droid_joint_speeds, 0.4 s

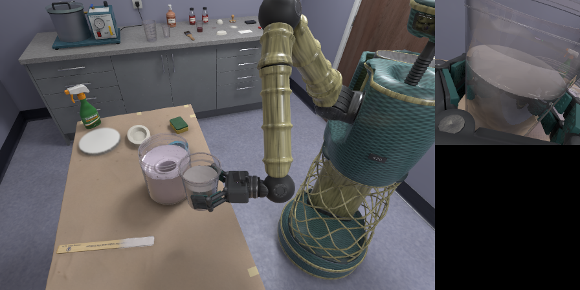R joints 147 25 10 119 57 91 142, 727 -498 213, 38 -92 -12, -93 -38 0, 97. Torso joints 573. Camera 1099 -239 787, -65 -34 -67, -47 88 1

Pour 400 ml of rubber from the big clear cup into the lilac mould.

[0.25, -0.02, -0.03, -0.18, 0.54, 0.28, -0.32, 0.17, 0.001]
